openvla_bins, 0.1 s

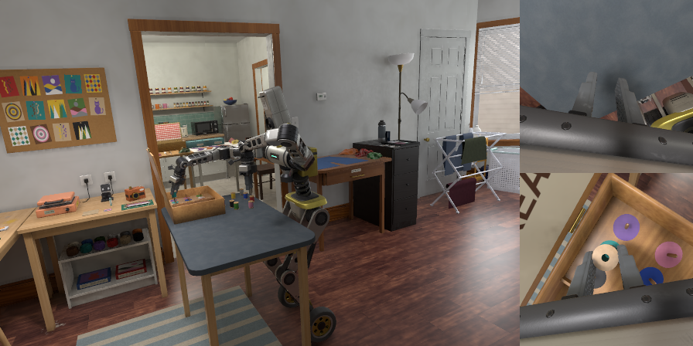R -542 121 1982, -33 88 35, 36 -23 91, 29. L -54 71 1596, 7 97 22, 36 -23 91, 26. Base. Camera 1416, -7 -97 -21

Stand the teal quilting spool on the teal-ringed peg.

128 130 128 128 128 128 46 128 128 128 128 128 128 59 128 128 128
